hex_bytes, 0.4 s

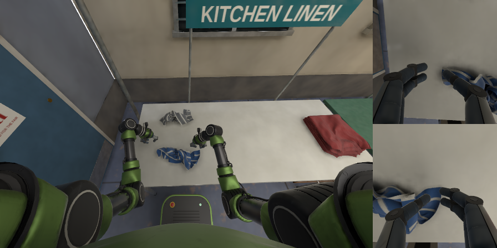R 83 817 378, -1 100 10, 99 0 13, 17, tips 0 -17 144, 12 17 145, -12 18 145. L -253 791 407, 0 99 10, 100 0 4, 30, tips 0 24 146, 12 -23 146, -12 -23 146. Base. Head 0 55. Camera 1678, 0 82 57, 100 0 0

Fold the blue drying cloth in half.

77C7CD8B58297B2537CF68008008018008088018007FB801800800800800800800C37800800800800800800800800800800800800800800
